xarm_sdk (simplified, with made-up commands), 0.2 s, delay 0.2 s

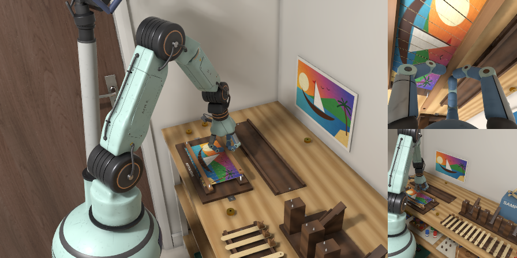R 370 214 841, 12 0 -99, 99 1 12, 12, tips 0 -22 132, 6 6 132, -10 6 131. Base. Camera -3 -901 1691, 19 82 -54, 95 -28 -10
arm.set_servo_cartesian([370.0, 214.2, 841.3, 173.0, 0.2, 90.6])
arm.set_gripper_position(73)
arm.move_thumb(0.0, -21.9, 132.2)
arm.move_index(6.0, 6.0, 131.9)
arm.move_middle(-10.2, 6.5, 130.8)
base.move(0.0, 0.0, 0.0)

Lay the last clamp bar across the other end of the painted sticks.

arm.set_servo_cartesian([372.4, 217.2, 828.4, 173.0, -1.1, 90.6])
arm.set_gripper_position(0)
arm.move_thumb(0.0, -18.3, 130.5)
arm.move_index(4.1, 2.2, 129.6)
arm.move_middle(-9.4, 4.9, 129.9)
base.move(0.1, 0.0, 0.0)
